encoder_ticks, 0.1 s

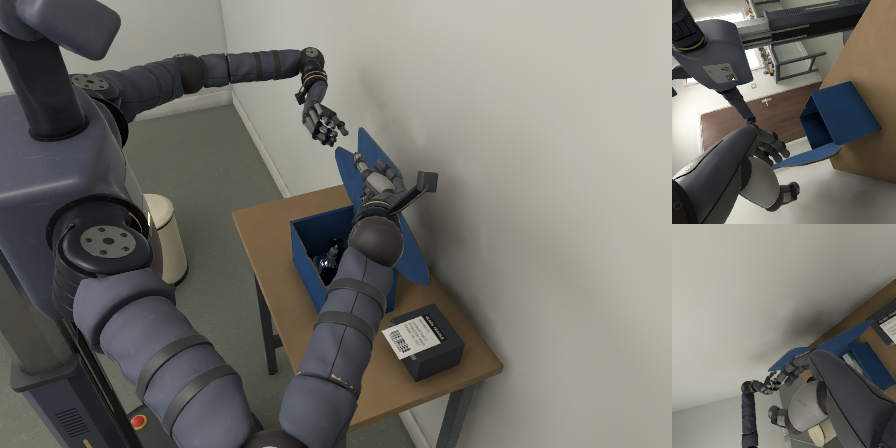R joints 68 70 -64 122 -66 27 -80, 493 -105 1238, -2 99 15, 76 11 -64, 36, tips 15 21 125, 24 72 125, 7 73 125, -10 40 66, -21 39 60. L joints 68 51 -67 59 143 -93 -166, 583 261 1063, 45 -76 -46, 86 50 0, 36, tips 15 -21 124, 21 -72 125, 4 -72 125, -13 -73 121, -28 -75 109. Torso joints 761. Base. Camera 170 -749 1738, 28 70 -66, 93 -38 0
2821,2843,1323,3434,1295,2355,1138,36,15,21,125,24,72,125,7,73,125,-10,40,66,-21,39,60,2821,2625,1287,2719,3678,988,157,36,15,-21,124,21,-72,125,4,-72,125,-13,-73,121,-28,-75,109,761,0,0,2048

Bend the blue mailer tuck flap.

2822,2832,1269,3442,1341,2263,1240,36,15,21,125,23,72,125,7,73,125,-10,40,67,-21,39,60,2822,2625,1287,2720,3677,988,158,36,15,-22,125,21,-72,125,4,-72,125,-13,-73,121,-28,-75,109,760,0,0,2048
